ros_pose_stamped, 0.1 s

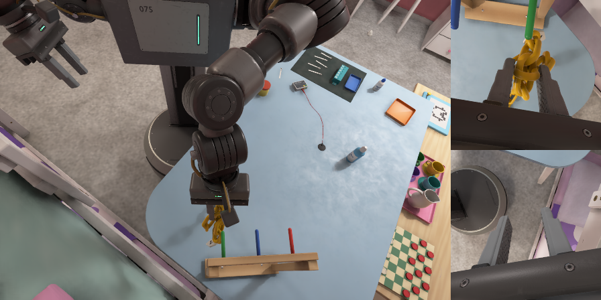R 368 -194 360, 16 37 -91, 99 -12 12, 36. L 661 133 255, 31 7 -95, -6 -99 -9, 28. Base. Camera 774 89 793, -45 10 -89, 4 99 9
right_pose: {position: {x: 0.3676, y: -0.1944, z: 0.3603}, orientation: {x: -0.726, y: -0.656, z: -0.187, w: 0.089}}
right_gripper: {position: 0.0362}
left_pose: {position: {x: 0.6613, y: 0.1328, z: 0.2546}, orientation: {x: -0.986, y: 0.039, z: -0.156, w: 0.042}}
left_gripper: {position: 0.0275}
base: {forward: 0.0000, left: 0.0000, turn_left: 0.000}

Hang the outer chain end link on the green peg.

right_pose: {position: {x: 0.3676, y: -0.1940, z: 0.3604}, orientation: {x: -0.726, y: -0.656, z: -0.187, w: 0.089}}
left_pose: {position: {x: 0.6729, y: 0.1369, z: 0.2544}, orientation: {x: -0.987, y: 0.039, z: -0.148, w: 0.039}}
left_gripper: {position: 0.0000}
